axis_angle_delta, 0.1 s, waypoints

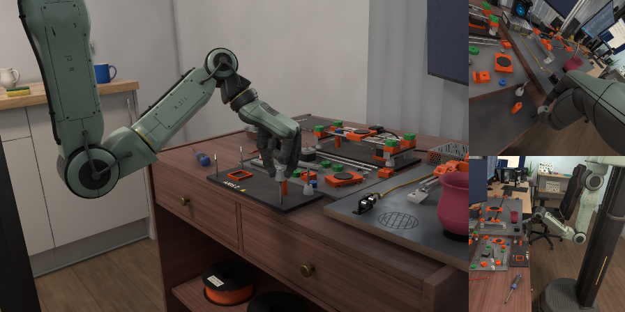R 464 -95 94, -1 -1 -100, 56 -83 0, 5, tips 19 39 148, 21 72 150, 8 54 76, -14 51 67. Base. Camera -92 -809 412, 50 81 -30, 84 -54 -6

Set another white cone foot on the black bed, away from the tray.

position: 0.0 0.0 -3.5; rotation: 0.30 -0.69 -0.66 0.5; gripper: 0.0; thumb: 0.4 1.6 -0.5; index: 0.3 -1.5 -0.5; middle: 0.0 0.0 0.0; ring: 0.0 -0.1 0.1
base: 0.0 0.0 0.1
